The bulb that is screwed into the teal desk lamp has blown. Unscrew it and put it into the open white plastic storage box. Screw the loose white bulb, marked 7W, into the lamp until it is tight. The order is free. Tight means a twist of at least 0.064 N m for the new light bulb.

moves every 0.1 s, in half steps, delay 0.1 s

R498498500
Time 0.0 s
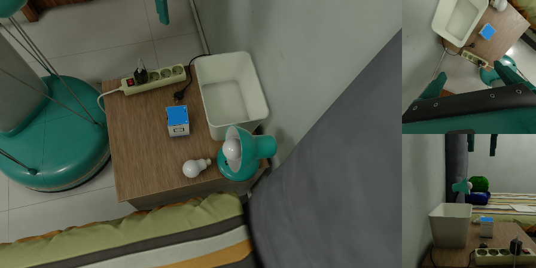C567 R489629385500600500448500414110e442571358

R498504500
R498516502e500516500
R498532502e500532500
R498544500e500546500
R498550500e500552498
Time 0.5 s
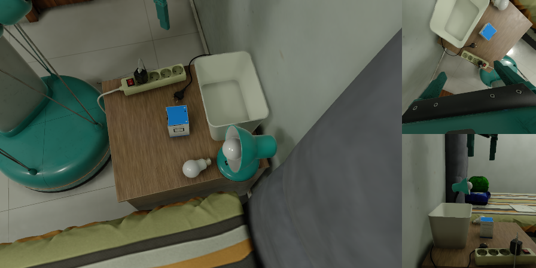C567 R489635384500600500448500414110e442578358

R498550502e500552498
R498540502e500542500
R498540502e500540500
R498538500e500538500
R498538500e500540500
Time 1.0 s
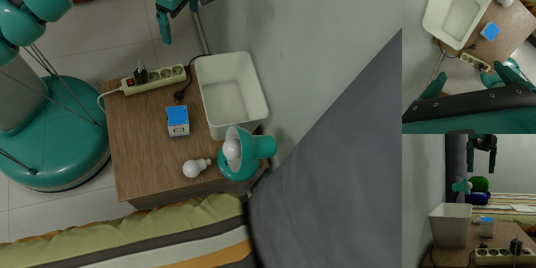C567 R489648384500600500448500414110e442590358

R498536500e500540502
R498530502e500532502
Re500516502
hold
hold
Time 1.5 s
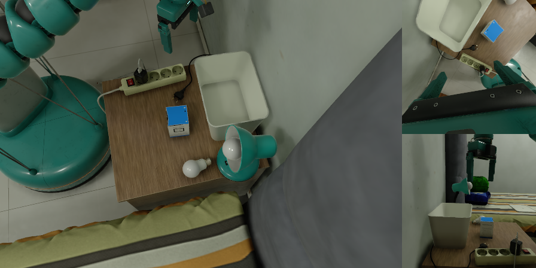C567 R489654385500600500448500414110e442596358

R500502500
hold
R500500500500500498497
R525504487510508490500
R559512471524516482494
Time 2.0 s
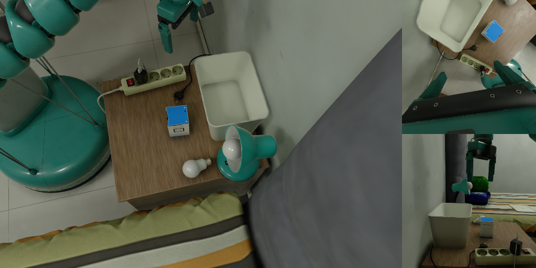C567 R492654384503600503447504416110e443598355

R581510453535524476500e515554403
R589502444538528473489e509556394
R588494436540530471500
R587492434543532470496
R574496427541532469500
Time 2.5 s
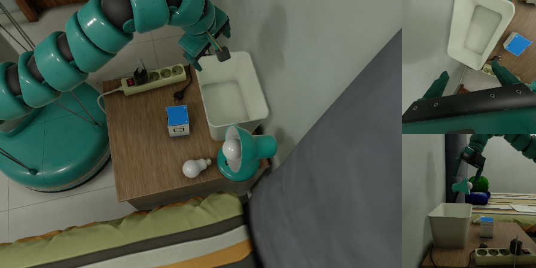C567 R514655369530590531434543439095e446615332

R559494426539532469500e468562402
R543494429536532471495e452544405
R523494427534534472500e445568430
R505492432531532476500e441580456
R499490441527528477495e443572477
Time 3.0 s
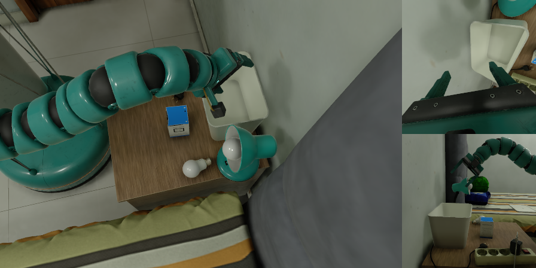C567 R523654350560568543435572476090e435632314

R493492452520522480500e452568505
R491488464516518483500e464566536
R488494467513516486500e478562551
R486500469513516488500e482552551
R486502469512516490500e483542546
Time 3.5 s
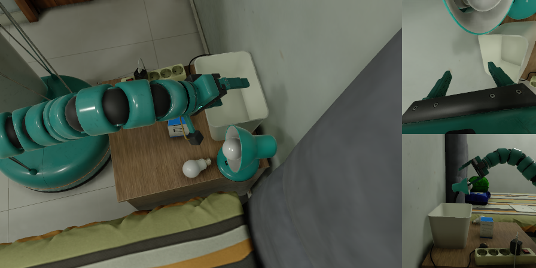C567 R520652339576552540444583498085e425648322

R484498466511516488496e485538544
R479508453515522485500
R471518441522530484500
R467528430524534482500
R470538423524534482496
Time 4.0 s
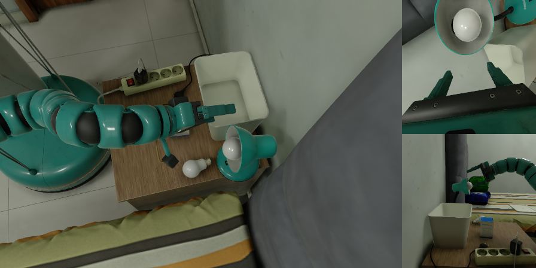C567 R513655324590533529459588524081e417660335

R474542426522530484494
R478534438517524487500
R483520460512516490500e491584474
R491512484e501576465
Re501544476
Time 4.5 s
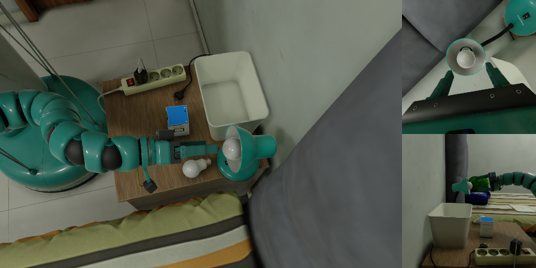C567 R508663310596521516474587543075e411677333

hold
R501500504
R502500502500500500500
R500500502
hold
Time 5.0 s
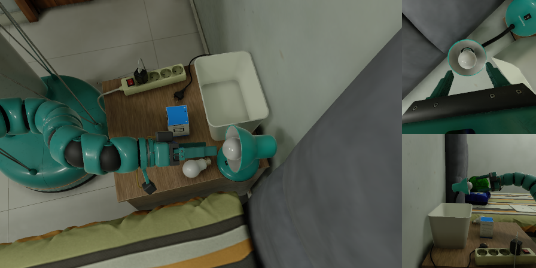C567 R508663310597520516475587543075e412678333

hold
R499498504
hold
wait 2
R510502502514504501497
R522504502530506504495
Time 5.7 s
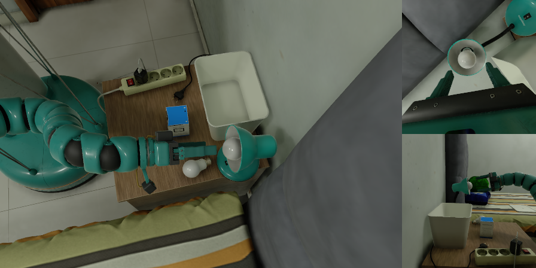C567 R508663310597520516475586544075e412678333

R528504502536508505500e512496492
R529500500536510505500e511502488
R532504502534508505500
R534502503532506504496
R532502502522506502500
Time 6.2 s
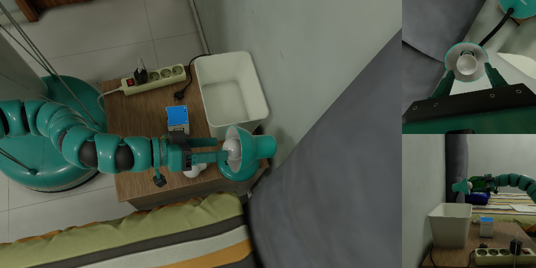C567 R517665311597520516475566571066e415676330

R530502504512504500500
R530502504506502499500e514504482
R526500503
R516500503
hold
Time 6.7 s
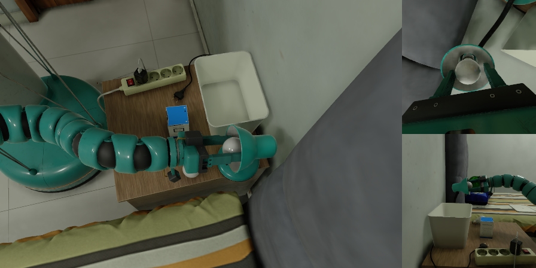C567 R525666311597520515476559577066e418676326

R500498502
R500498500500500500485
hold
hold
hold
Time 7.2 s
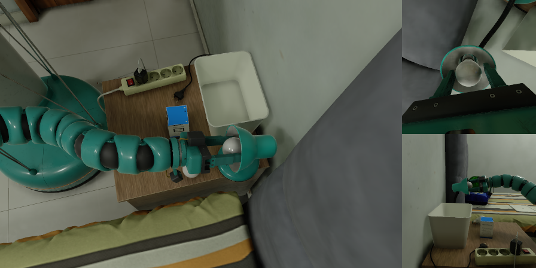C567 R525666311597519515476559577056e418676326

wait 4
R501498504
hold
hold
hold
R500498502454492493500
R500500502409482484500
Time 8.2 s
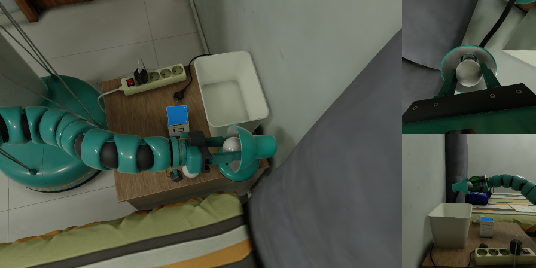C567 R525666311597520515475568569053e418677326

R502500502391478483500
R502498502389478482500
R500498502389478482500
R500498502391478483500
R500498502391478483500
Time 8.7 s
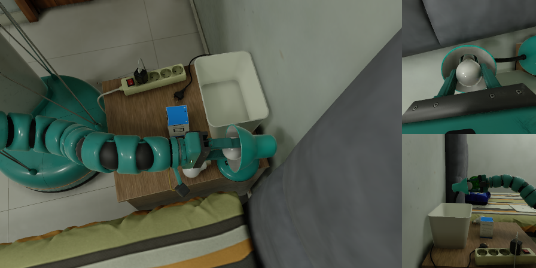C567 R525666311597519515485595474053e419683320

R500500502391478483500
R500498502391478483500
R500498502391478483500
R500498502392478481500
R500498502392478481500
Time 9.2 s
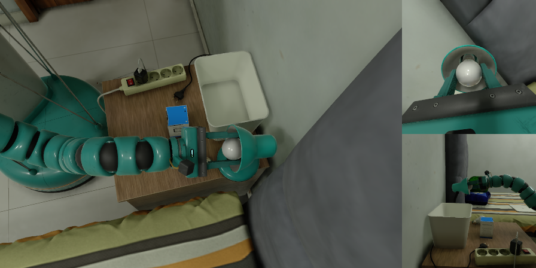C567 R525666311597519515510527404053e418686311

R500498502393478483500
R499498504393478483500
R499498504391478483500
R499498504391478483500
R500500502391478483500
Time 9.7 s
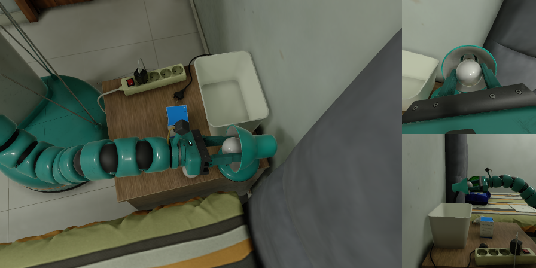C567 R525666311597519515524432430053e416684304

R500500502391478483500
R500500502393478483500
R500500502393478485500
R498500502391480485500
R500500502391480483500
